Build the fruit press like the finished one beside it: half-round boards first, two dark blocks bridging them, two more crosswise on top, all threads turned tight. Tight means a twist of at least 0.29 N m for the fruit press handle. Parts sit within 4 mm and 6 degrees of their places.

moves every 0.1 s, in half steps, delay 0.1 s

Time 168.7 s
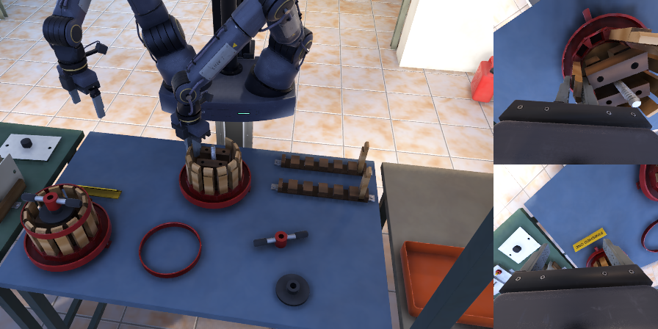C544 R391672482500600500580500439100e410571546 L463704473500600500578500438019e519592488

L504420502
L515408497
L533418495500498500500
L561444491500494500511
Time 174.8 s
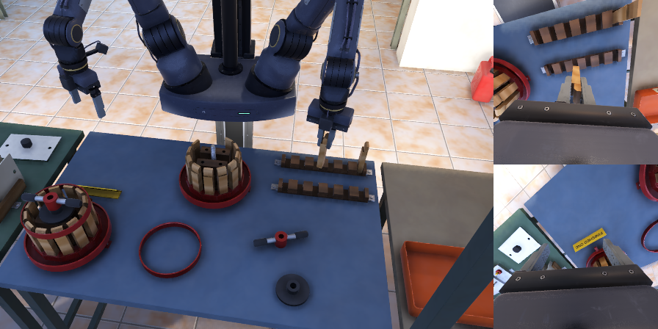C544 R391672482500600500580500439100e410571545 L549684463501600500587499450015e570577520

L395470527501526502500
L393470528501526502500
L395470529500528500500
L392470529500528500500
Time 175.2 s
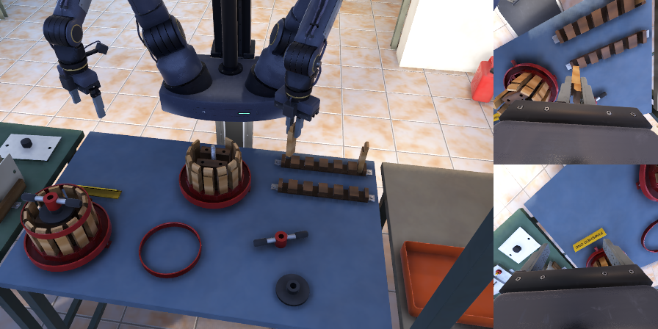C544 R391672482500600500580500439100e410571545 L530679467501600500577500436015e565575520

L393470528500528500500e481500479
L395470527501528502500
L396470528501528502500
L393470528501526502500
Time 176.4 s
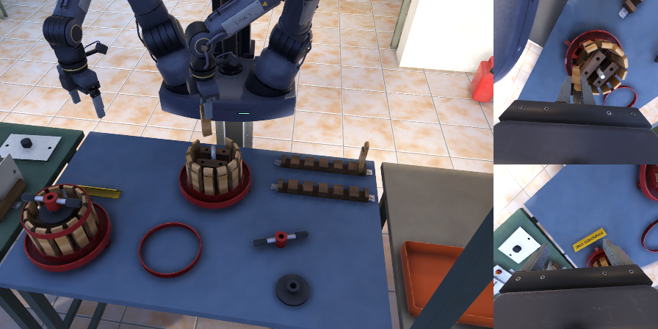C544 R391672482500600500580500439100e410571545 L474680480501600500537500407015e538581498

L499588503
L502576503
L504556502
L504536502e488518479
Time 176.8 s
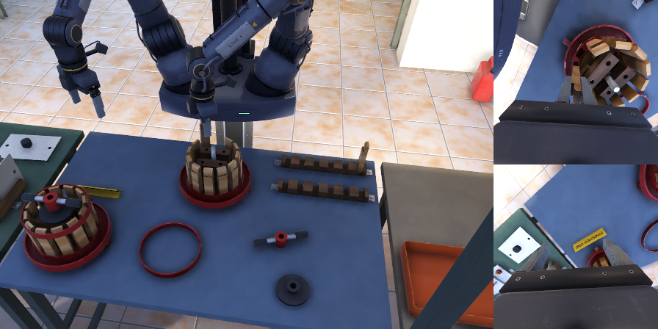C544 R391672482500600500580500439100e410571546 L474697481501600500536500407015e531586492

L501516502e498512487
Le501506494
hold
hold
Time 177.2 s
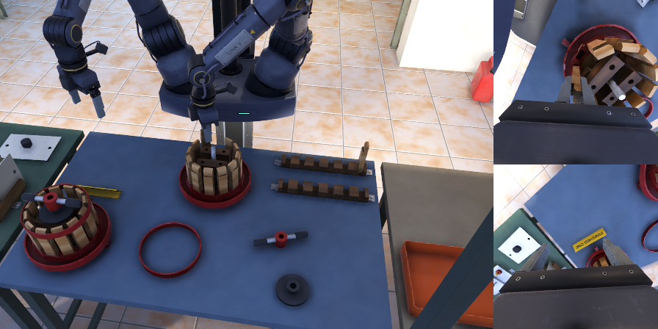C544 R391672482500600500580500439100e410571546 L473698481501600500536499407015e531587490

hold
hold
L503498501
L504498499
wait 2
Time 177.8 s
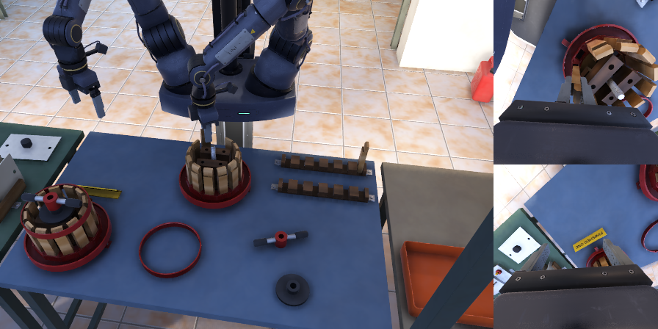C544 R391672482500600500580500439100e410571546 L474698480501600500536499407015e531587490

hold
L502506503501500502500
L502512503
L502516503
L501516502
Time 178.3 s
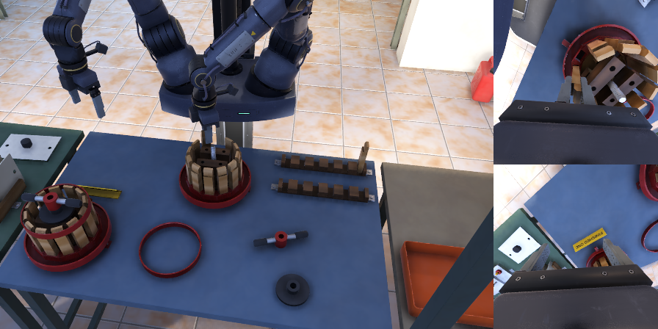C544 R391672482500600500580500439100e410571546 L474700481500600500536500407015e531588489

L501520502
L501522502
L501522502
L501516502
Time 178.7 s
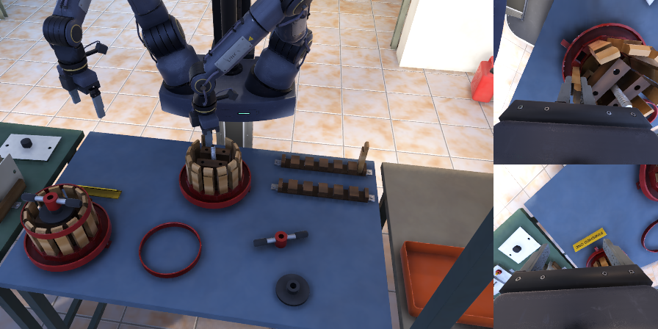C544 R391672482500600500580500439100e410571546 L474705481500600500536500407015e528590487

L501510502
hold
hold
L503500501501500502511
hold
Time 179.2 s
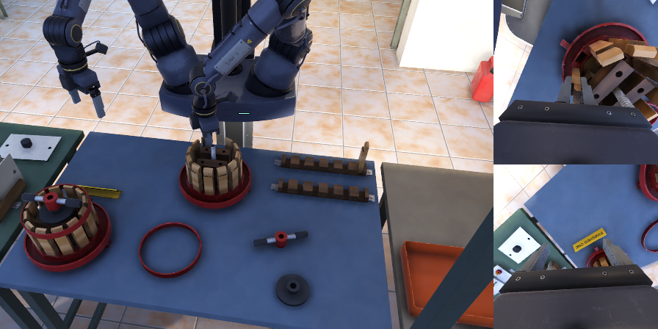C544 R391672482500600500580500439100e410571546 L474706481500600500536500407015e528591487

hold
hold
L502500503
hold
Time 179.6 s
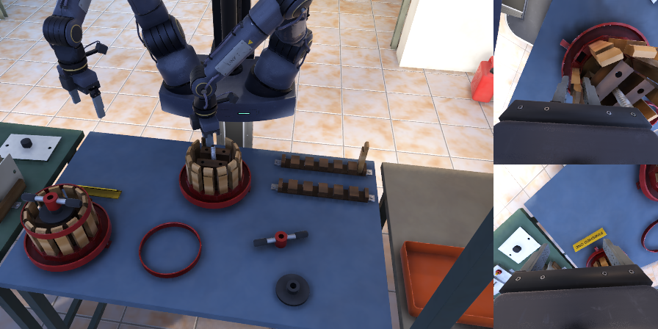C544 R391672482500600500580500439100e410571546 L474706481500600501536501407026e528591487

L501490502
L501474502
L503450501
L507426503500498500500
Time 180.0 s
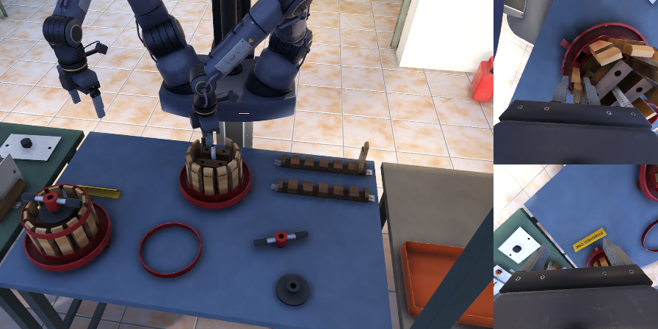C544 R391672482500600500580500439100e410571546 L474701481500600501536501407026e531589489

L523424502500494500504
L549442501500488500500
L577470499500482500500
L598490499500476500500
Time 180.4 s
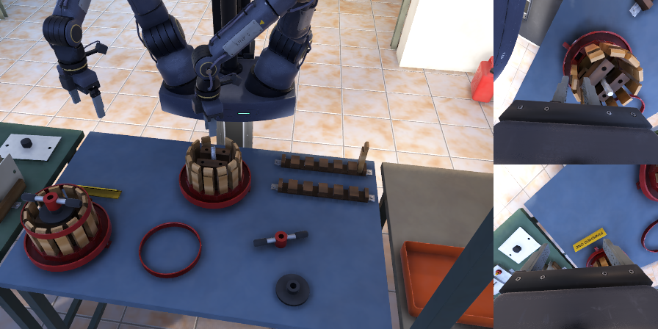C544 R391672482500600500580500439100e410571546 L480690481499600501542501409026e542582497

L611502498499472498500
L614506498499472498500
L614506498500472500500
L615506500500472500500
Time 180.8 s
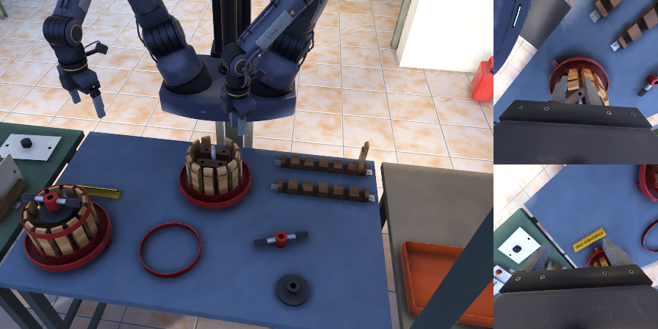C544 R391672482500600500580500439100e410571546 L502690480500600500558500418030e556578507

L620506499500470500500
L614504498500472500500
L614504498499472498500
L614504498501470497500
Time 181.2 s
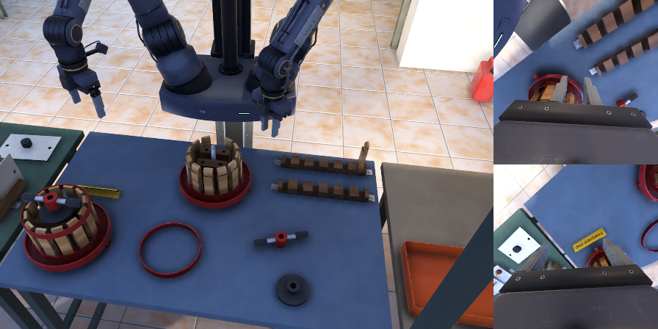C544 R391672482500600500580500439100e410571546 L526691479499600500573501432030e565575519

L613506499501472497500
L617506499500470500500
L617504499500472500500
L617504499499472498500
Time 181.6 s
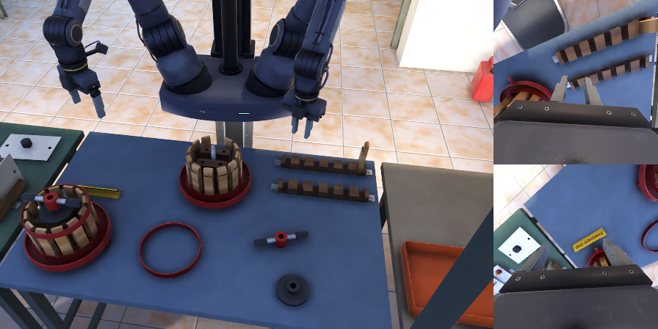C544 R391672482500600500580500439100e410571545 L550693479499600500586501449030e570575527

L614504498499472498500
L614506498499470498500
L611504498499472498500
L613506499501472497500
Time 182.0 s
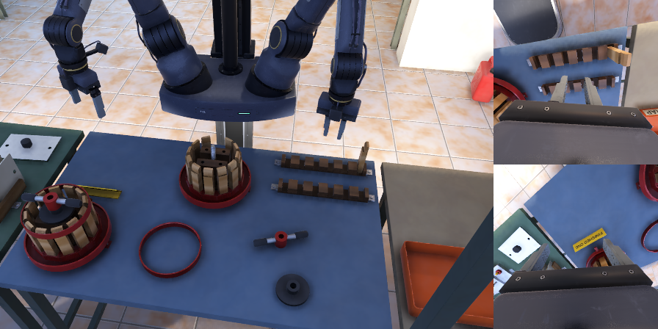C544 R391672482500600500580500439100e410571545 L573694479499600500594500467030e572575529

L598504499502476499500
L582504501500480500500
L553504501500486500500
L528508503499492498500
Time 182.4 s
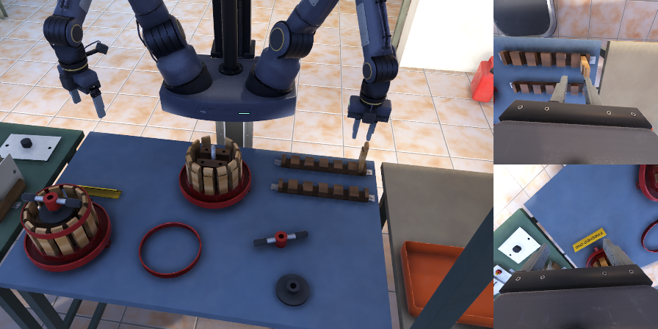C544 R391672482500600500580500439100e410571545 L592695478499600500598501483030e576577527

L510510501
hold
hold
hold
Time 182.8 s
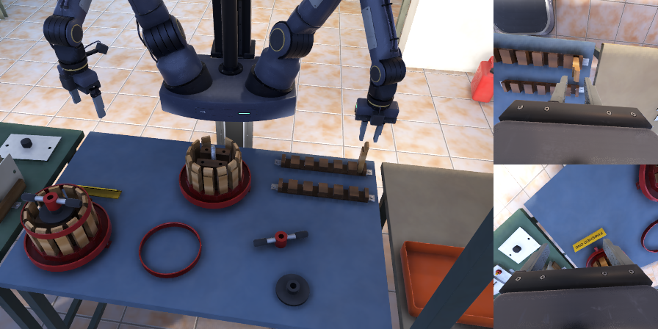C544 R391672482500600500580500439100e410571545 L594697478500600500599500485030e576578526

L499498503
hold
L499498503
L498498504
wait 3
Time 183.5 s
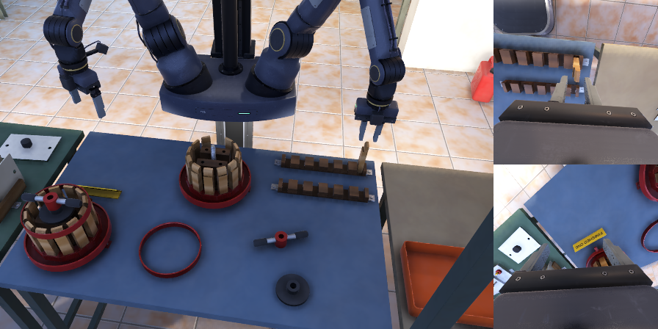C544 R391672482500600500580500439100e410571545 L594696478500600500599500485030e576578526

L501516502
L501536502
L499556503
L499566503
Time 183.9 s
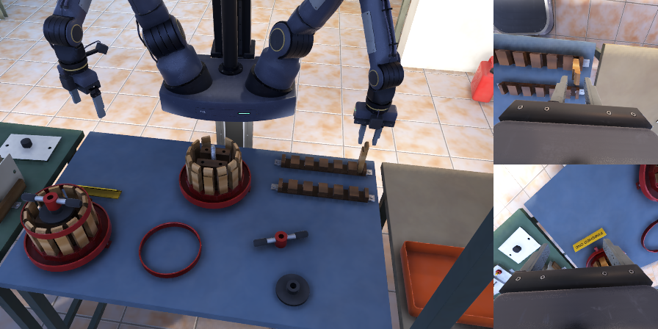C544 R391672482500600500580500439100e410571545 L594703478500600500599500485030e579581522

L501556504e529530464
L499534503500500500470e520520479
L499516503
L498508501
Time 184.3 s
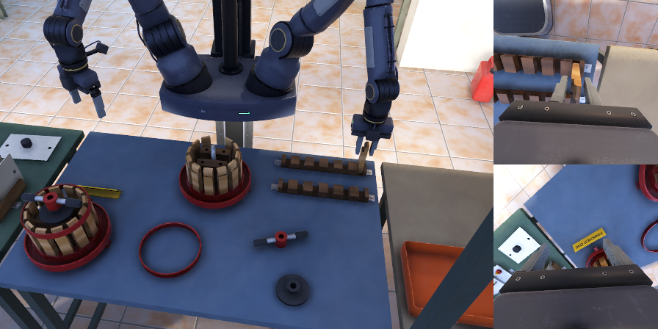C544 R391672482500600500580500439100e410571545 L594712479500600500599500485030e583585516

hold
hold
L499498503
hold
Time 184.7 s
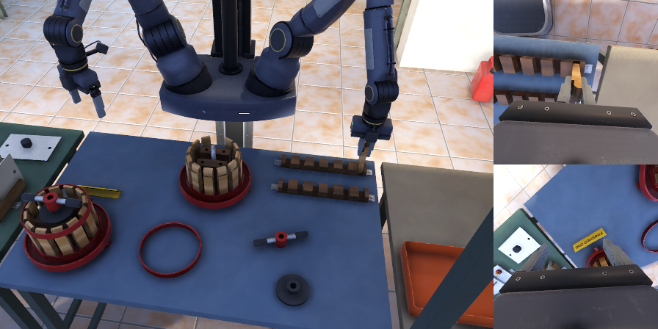C544 R391672482500600500580500439100e410571545 L594712479500600500599500485015e583585516

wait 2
L500482500
L498460501
L488428503500504500500
L474408505500510500500
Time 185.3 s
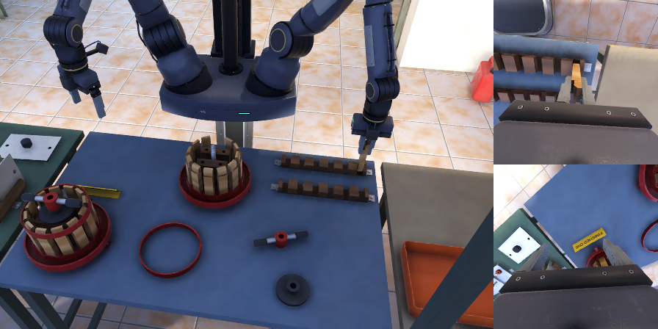C544 R391672482500600500580500439100e410571545 L594707478500600500599500485015e580581521

L448404506500520500500
L424416505500530500500
L403440507501540502500
L393458506501544502500
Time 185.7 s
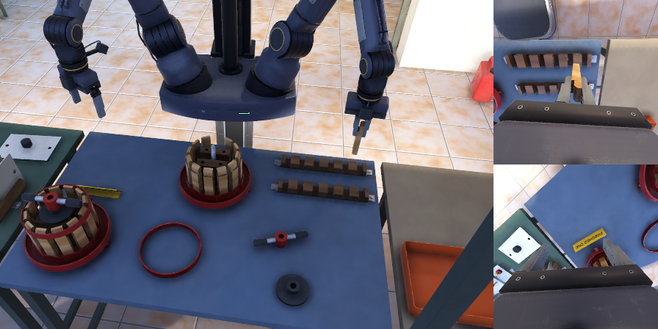C544 R391672482500600500580500439100e410571545 L582689479501600500595499469015e571574534

L387468508500546500500
L386470509500546500500
L386472509501546502500
L385472507501546502500
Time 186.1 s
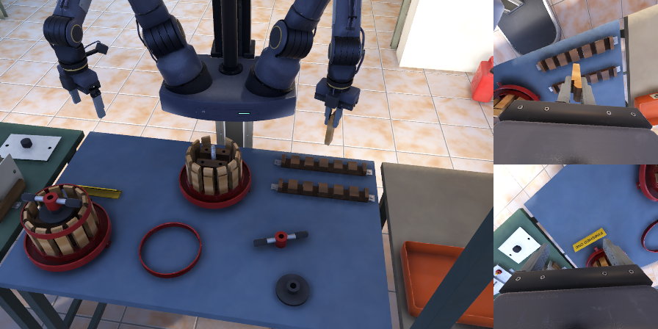C544 R391672482500600500580500439100e410571545 L559682480501600500580500440015e568572539

L386474506499546503500
L385472507498546501500
L386472509500546500500
L385472507501546502500
